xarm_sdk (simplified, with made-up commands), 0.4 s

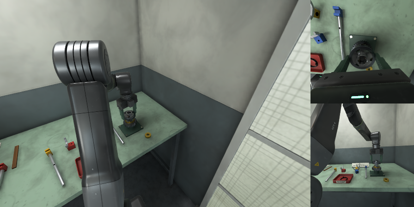R 524 -244 965, 0 0 -100, 25 -97 0, 76. Base. Camera -93 -48 1470, 70 -44 -56, -53 -85 0
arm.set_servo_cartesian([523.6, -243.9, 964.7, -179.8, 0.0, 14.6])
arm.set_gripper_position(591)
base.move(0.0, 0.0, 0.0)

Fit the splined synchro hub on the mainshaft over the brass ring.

arm.set_servo_cartesian([523.8, -243.4, 938.0, -179.8, 0.0, 14.6])
arm.set_gripper_position(513)
base.move(-0.2, 0.0, 0.0)
